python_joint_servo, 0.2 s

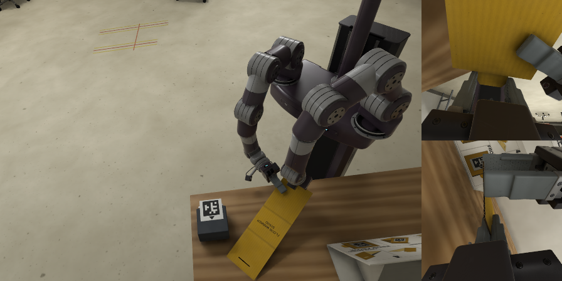R joints -10 82 55 57 -69 -90 -88, 304 64 89, 19 98 -10, 29 4 96, 5. L joints -15 34 61 82 23 33 2, 238 91 122, -49 -9 -87, 16 -99 1, 48. Torso joints 858. Base. Camera 826 379 1075, -36 -55 -75, -78 62 -9
right.servo_j([-0.173, 1.435, 0.963, 1.001, -1.198, -1.565, -1.534])
right.gripper.move(0.005)
left.servo_j([-0.264, 0.591, 1.064, 1.423, 0.406, 0.576, 0.026])
left.gripper.move(0.048)
torso.move(0.858)
base.move(0.000, 0.000, 0.000)

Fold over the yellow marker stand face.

right.servo_j([-0.169, 1.436, 0.962, 0.999, -1.204, -1.564, -1.534])
right.gripper.move(0.000)
left.servo_j([-0.268, 0.588, 1.063, 1.428, 0.402, 0.576, 0.035])
left.gripper.move(0.038)
